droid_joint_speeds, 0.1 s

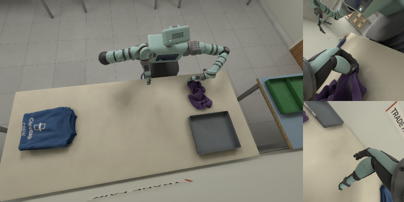R joints 109 91 -37 139 142 -119 113, 391 -202 252, 0 0 -100, 100 8 0, 81, tips 12 -11 103, 18 89 104, 4 89 105. L joints 2 81 7 138 140 -61 -43, 331 200 22, 0 -34 -94, -2 94 -34, 0, tips 12 -42 100, 18 -40 103, 4 -50 105. Torso joints 115. Base. Camera 980 -313 1202, -39 11 -92, 13 99 6

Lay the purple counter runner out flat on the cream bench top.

[0.00, 0.00, 0.00, 0.00, 0.00, 0.00, 0.00, 0.00, 0.000, 0.000, 0.000, 0.000, 0.000, 0.000, 0.000, 0.000, 0.000, 0.11, 0.02, -0.08, -0.01, -0.01, 0.03, 0.03, 1.00, 0.000, 0.000, 0.000, -0.008, 0.017, 0.005, 0.008, 0.013, -0.008, 0.000, 0.000, 0.000, 0.00]
